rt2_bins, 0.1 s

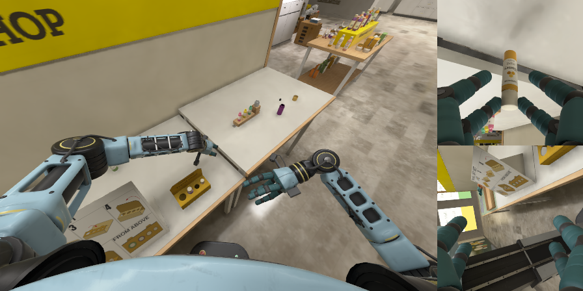R 294 -93 1086, -33 85 -41, 15 -38 -91, 99, tips 19 -58 131, 19 58 131, -19 58 131, -19 -58 131. L 570 86 934, 50 -15 -85, 31 95 1, 42, tips 18 29 131, 19 -29 131, -19 -17 130, -19 16 130. Base. Camera 129 5 1542, 61 4 -79, 7 -100 0

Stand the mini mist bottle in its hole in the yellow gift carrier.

0 128 128 128 128 128 128 27 128 128 128 128 128 128 128 128 128 128 128 128 113 123 138 128 125 140 158 128 128 128 128 128 128 128 128 128 128 128 128 128 128 128
